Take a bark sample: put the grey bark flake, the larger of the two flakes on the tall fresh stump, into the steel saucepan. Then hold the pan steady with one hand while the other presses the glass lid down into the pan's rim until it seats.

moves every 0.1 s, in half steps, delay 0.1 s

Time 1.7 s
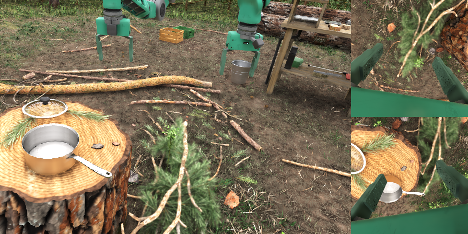C533 R449577462500600500600500506104e476541549 L565578449500600500400500494104e589535537

B501499517
hold
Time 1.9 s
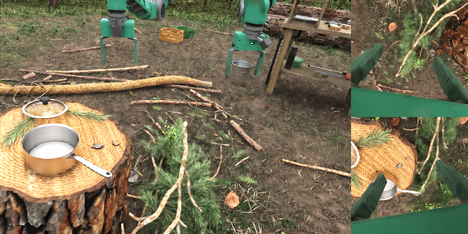C533 R453577458500600500600500510104e476541546 L569578449500600500400500490104e590535539

hold
hold
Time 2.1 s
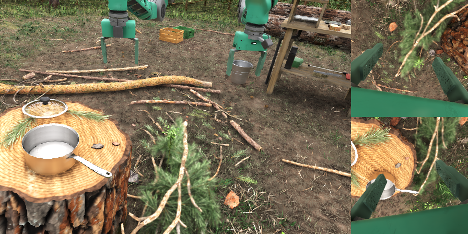C533 R453577457500600500599500510104e477541545 L569578450500600500401500490104e590535539

hold
hold
